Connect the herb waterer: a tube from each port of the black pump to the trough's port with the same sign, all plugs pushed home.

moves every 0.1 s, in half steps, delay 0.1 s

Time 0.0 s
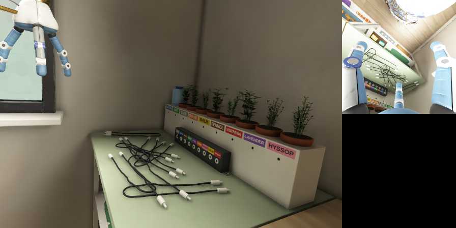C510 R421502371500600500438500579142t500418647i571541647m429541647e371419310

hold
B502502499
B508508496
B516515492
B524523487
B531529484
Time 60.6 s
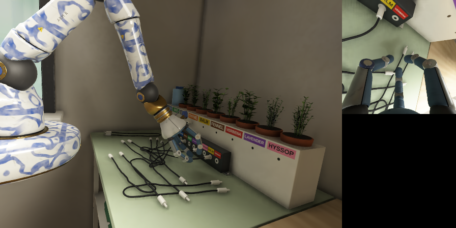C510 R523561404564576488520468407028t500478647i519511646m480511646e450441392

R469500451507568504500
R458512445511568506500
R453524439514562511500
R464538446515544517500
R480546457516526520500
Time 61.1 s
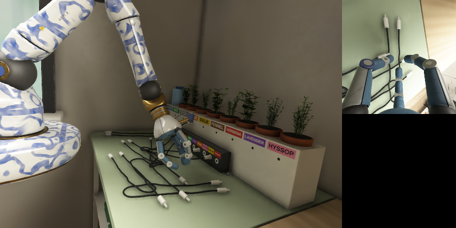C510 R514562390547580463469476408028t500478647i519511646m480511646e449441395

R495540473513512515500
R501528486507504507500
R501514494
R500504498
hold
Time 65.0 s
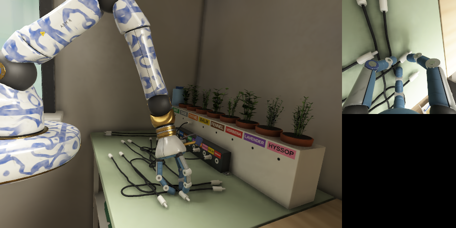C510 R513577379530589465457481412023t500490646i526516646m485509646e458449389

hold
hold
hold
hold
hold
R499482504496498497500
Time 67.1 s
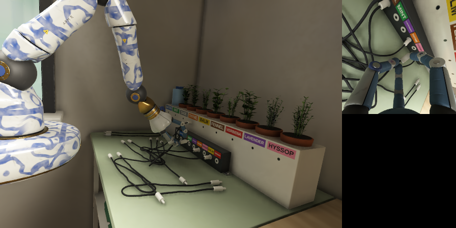C510 R512563442562573527569465436020t500492646i531518646m490505646e450443399

R527534538498486508500
R523522519
R511510506
R504504501
hold
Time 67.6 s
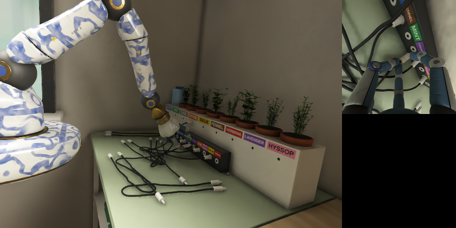C510 R517571452554578533578469446020t500492646i531518646m490505646e457450403

hold
hold
R504504501500500502500
R509508504498498502500
R509508504498498502500
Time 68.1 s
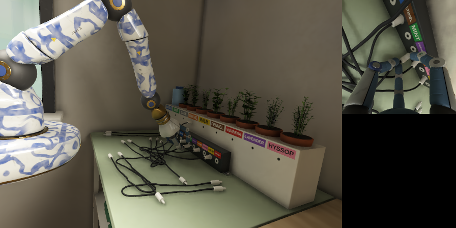C510 R517571452553578533579469446020t500492646i531518646m490505646e457451402

R505506503
R504504503
hold
hold
hold
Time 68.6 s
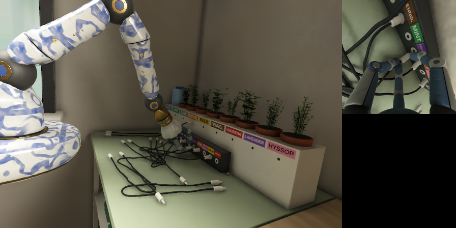C510 R519573453552579532579469447020t500492646i531518646m490505646e458452404

R505500505
R510500510
R512498511
R511496506
R508498502506502489500
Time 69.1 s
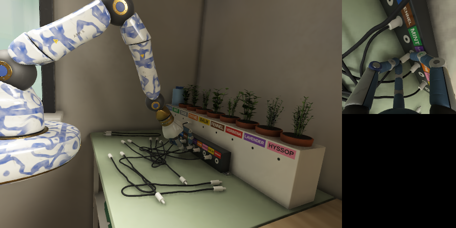C510 R521573455552579533579469448020t500492646i531518646m490505646e458453405

R504500501513506478500
R502500500515506475500
R504500503515506477500e528532475
R504500503511504484500
hold
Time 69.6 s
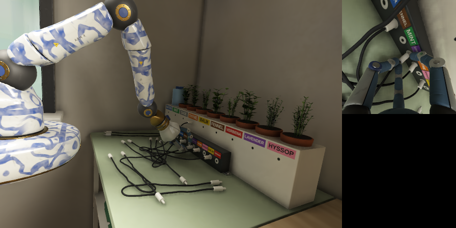C510 R521573455565566537572463441020t500492646i531518646m490504646e463458400

hold
hold
hold
Ri485491500
hold
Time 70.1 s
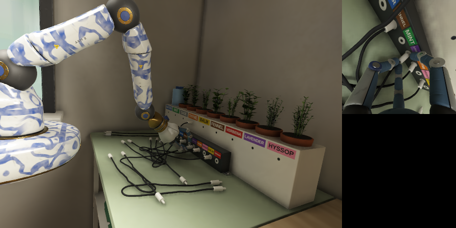C510 R521573455567564538571462440020t500492646i530518646m491504646e464459399

Ri487492500
hold
hold
hold
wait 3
R506494499
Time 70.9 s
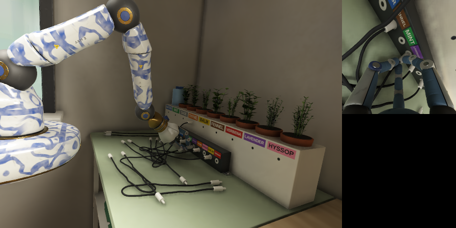C510 R521573455567564538571462440008t500492646i515509647m491504646e464459399

R507490495
R509492498
R512498502
R519498508
R527498509
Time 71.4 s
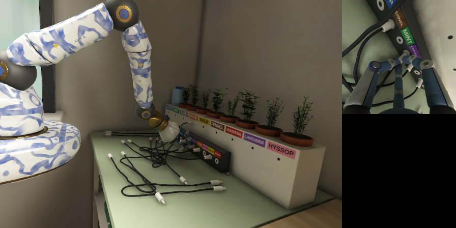C510 R521572455567564538571462440008t500492646i515509647m491504646e463458399

R531498510
R534498513t500507497m508497497
R531498510t500513494m511497497
Rt500519491
Rt500523487
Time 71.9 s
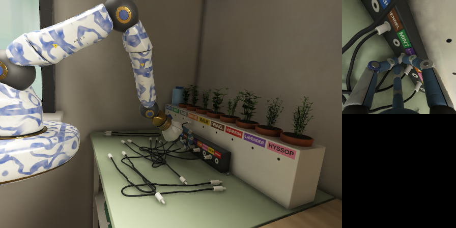C510 R525571456566564538571462441009t500490647i515509647m489502646e463459399

Rt500526484
Rt500528482
hold
hold
R516500501
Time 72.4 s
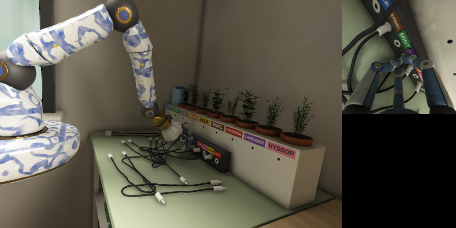C510 R524571456566565538571463441006t500496645i515509647m489504647e463459399

R507500497
R499500494
R492500490t500497500
R492500490t500493501
Rt500492501m512493495
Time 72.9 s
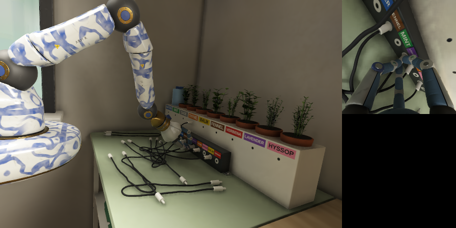C510 R523571456567563539570462440005t500497645i515509647m490505648e464458399

Rt500498500
Rt500502500m511494495
Rt500504499
Rm507494496
Rt500494501i496498500m493501500
R496500499t500487500i501501500m484506499
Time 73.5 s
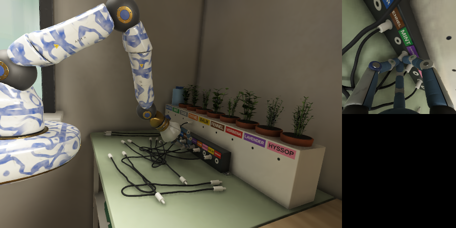C510 R523571455567563538570462440004t500492646i515509647m497504647e463458399

Rt500483500i504502500m479509499
Rt500490500m480508499
Rt500498500m492504500
Rm496502501
R498500498m498500502
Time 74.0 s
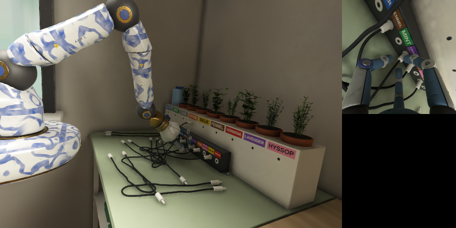C510 R522571455567563539570462440029t500477646i518510647m479512644e463458399

Rm499500502
Rm499500502
Rm499500502
Rm500500502
R498498498
R495496497
R484490491498504502500m500499500
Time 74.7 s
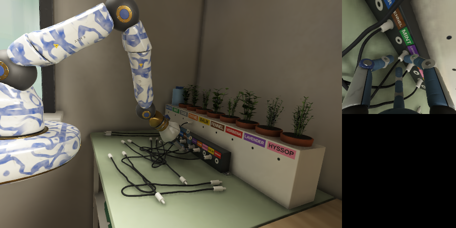C510 R522571455567563538570462440027t500478646i518510647m481511648e463458398

R469482481497508504500
R455470462498522508500
R450462445498540510500m501500499
R461464441500554510500
R476472446502562509500
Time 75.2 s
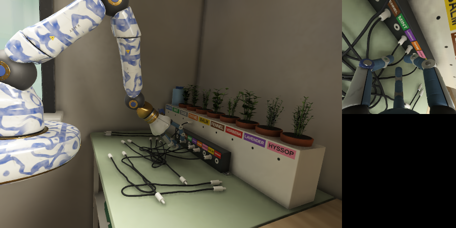C510 R512564444570568522557465426027t500478646i518510647m481510647e455448401

R490480451503566507500
R495484456503568507500
R501486457505570507500
R501490455505572507500
R504494452507576507500e511512506
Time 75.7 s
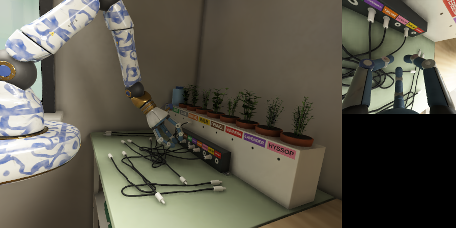C510 R510559430567572481504471404026t500478646i518510647m481510647e446442409

R505500446509580508500e524520495
R508512432512578513500
R511526425515572515500
R514544429517552518500
R514554444516530520500
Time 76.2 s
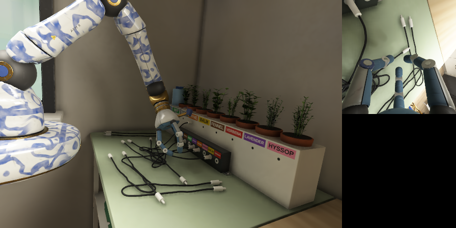C510 R511563411534581453444477421026t500478646i518510647m481510647e452447406

R510546463514514513500
R506532481507506506500
R504514493
R502504498
hold
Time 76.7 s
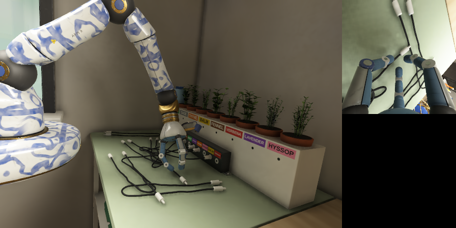C510 R512572404522587456437478425026t500478646i518510647m481510647e459453399

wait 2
R503504496
R508510491502498500500
R511518486
R511522484
R508520489
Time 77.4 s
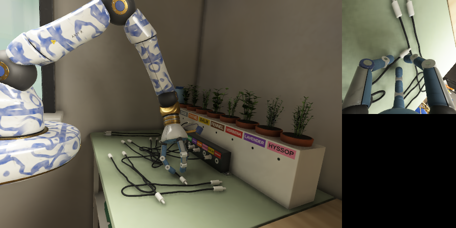C510 R514574402522587457438479424026t500478646i518510647m481510647e461455398

R505514495500500498500
hold
hold
Rt500508501i510506500m508494501
Rt500521498i513508500m515490497
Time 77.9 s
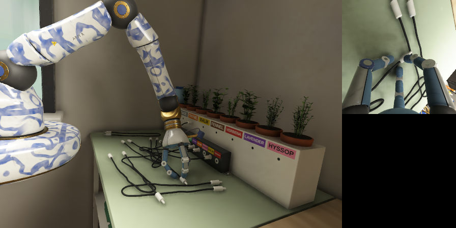C510 R515577401523587457438479424025t500479646i518510647m483511646e462456398

Rm513491497
Rt500513497m509494496
hold
hold
hold
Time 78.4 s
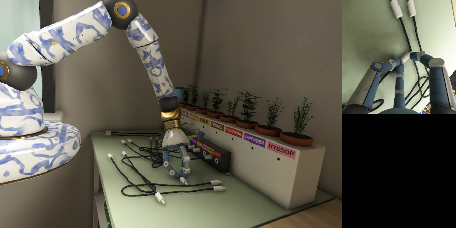C510 R515578401523587457438479424018t500494647i531518647m493507647e462457398

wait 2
R500482502498496498500
R499462506495490495500
R497442524486476489500
R496430542479458482500
R492434558481442482500
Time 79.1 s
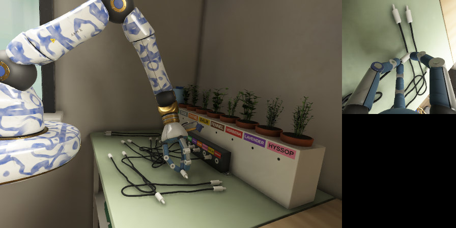C510 R515570403531584456445478420019t500494647i531518647m493507647e458451401

R490446561488430487500
R492460560493424493500
R490468559495424497500e463464482
R492472560495426497500
R496474560496426499500
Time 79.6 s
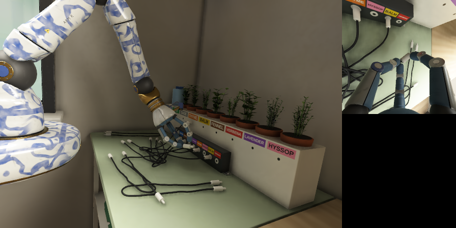C510 R514557419561575475495473404019t500494647i531518647m493507647e444439404

R498474569496426501500
R503472578496428501500
R521476588497436504500
R539482592496448507500
R550492577496468507500
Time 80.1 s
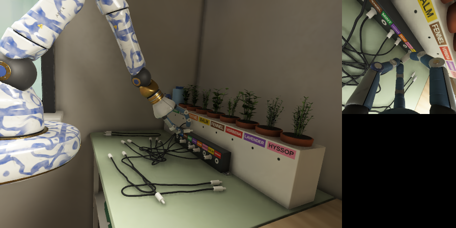C510 R515549442562576519561469427019t500494647i531518647m493507647e440435399

R552500557499484504500
R544502535500494500500
R531500519
R514500509
hold
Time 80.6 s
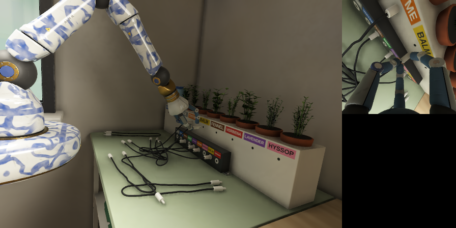C510 R526549456555579526573469439019t500494647i531518647m493507647e442440412

hold
hold
R500498500
hold
hold
hold
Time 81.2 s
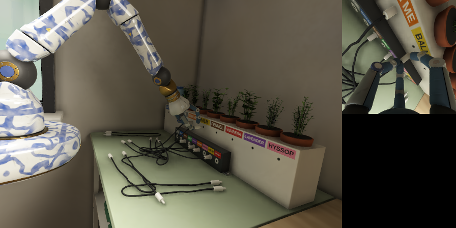C510 R526549456556579527573469439019t500494647i531518647m493507647e442440413

R504502503500494500500
R507504506500488500500
R509502506500488500500
R507500506500490500500
hold
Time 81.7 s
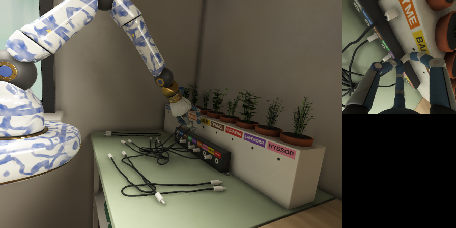C510 R528550457553579530577469444019t500494647i531518647m493507647e445441410

hold
hold
R507500506
R512500511
R512500511
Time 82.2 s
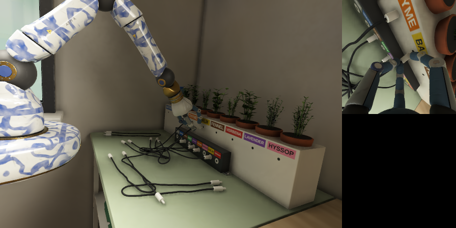C510 R529550458553579531578469445019t500494647i531518647m493507647e446442410

R509500506500500498500
R506502501506500491500
R502500498510502482500
R505494497513502478500
R502496500516502473500
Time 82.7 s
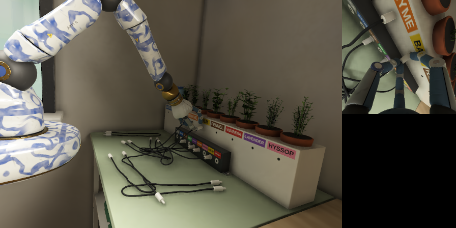C510 R530551459559573534575465443019t500494647i531518647m492507647e452445401

R502500500519502467500
R504496503517500475500
hold
R504498503503500496500
R505498503
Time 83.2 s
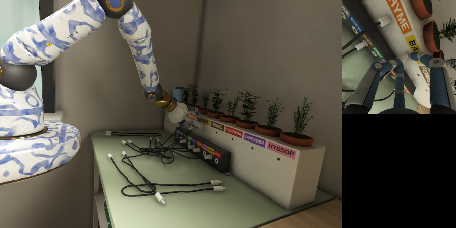C510 R530551459571558541568459439018t500495647i531518647m493507647e461453385

hold
hold
Rm509492496
Rm510492496
Rm512491495
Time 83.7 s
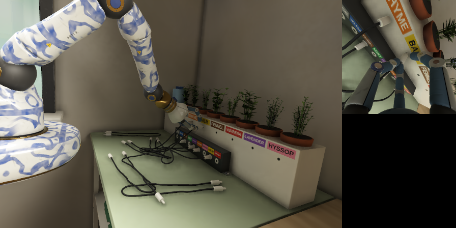C510 R530550459571557541568459439018t500494647i531518647m493507647e461454385

Rm512491495
Rm513491495
Rm513492494
Rm514492494
Rm514492493
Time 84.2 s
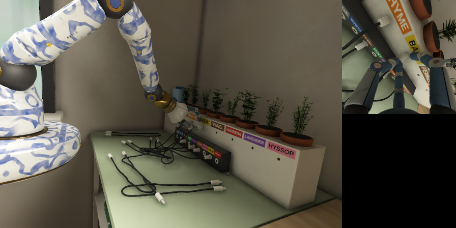C510 R530550459571557541568460439018t500492648i531518647m494503648e461454385

Ri487492500m514491493
Ri485491500
Ri485491499m515491493
Ri491495499
hold
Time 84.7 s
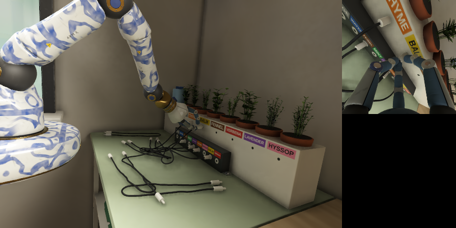C510 R530550459571557541568460439007t500490649i516509647m495501649e461454385

hold
hold
hold
hold
hold
R508496502m515492492
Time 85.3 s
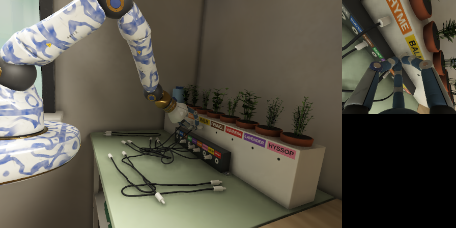C510 R530551459571557541568460439005t500489649i513508646m495500650e461454385

R512494502
R517494506m515492492
R523496509m515491492
R529498510
R532496513
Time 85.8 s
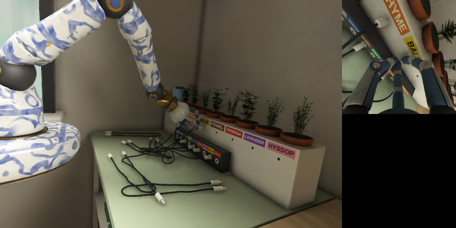C510 R531550460571558541568460439006t500488650i513508646m495498650e461454385

R532496513
hold
Rt500516494
Rt500517495
Rt500518495
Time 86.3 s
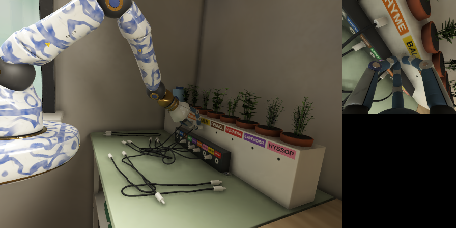C510 R531550460570559541569460439008t500486650i513508646m494497650e461453386

Rt500518494m516494492
hold
R527500509t500518493
R519500506
R516500501
R519498498
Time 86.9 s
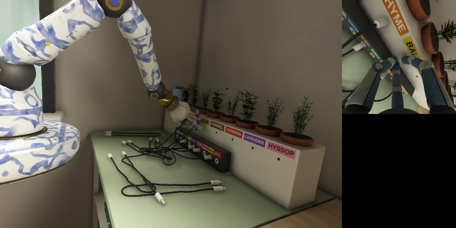C510 R531549460570559541569460439009t500487652i513508646m492496651e461453385

R525498499
R533498507
R536498511
hold
hold
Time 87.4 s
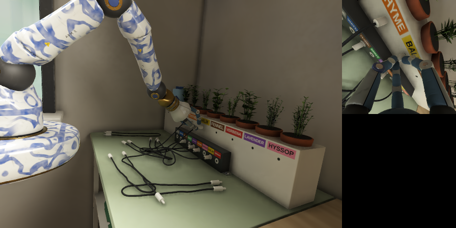C510 R532549459569559541569461440009t500487652i513508646m492495651e461453385

hold
R526498503
R521498498
R521496496
R523494497
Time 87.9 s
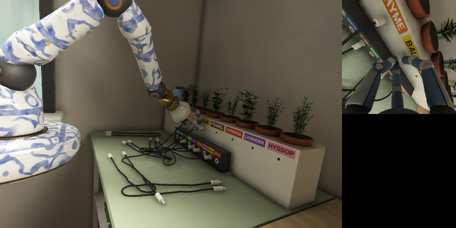C510 R532549459570559541569460440010t500487652i513508646m492495651e461453385

R532494502m517494492
R539496510m517493492
R533498509m516492492
hold
hold
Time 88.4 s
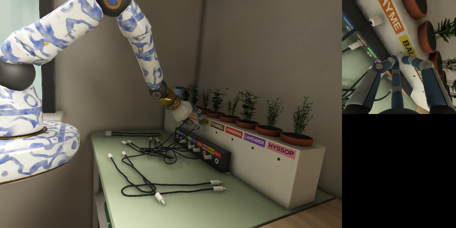C510 R533548459569559542570460440010t500486653i513508646m492494651e460453385

R517504508
R505506507m516493492
R495508505m516492492
R490506500
R490504498
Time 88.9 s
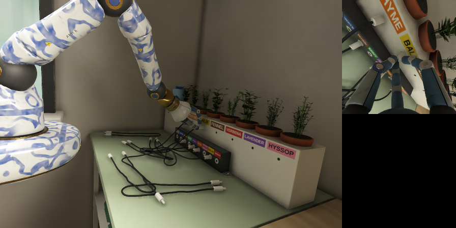C510 R532549459571557541568459439009t500487653i513508646m492495651e461453385

hold
hold
hold
R500500500t500500494i495497501m500505493
Rt500493493i500500501m489512491
R498498500t500487491i505503500m483517489
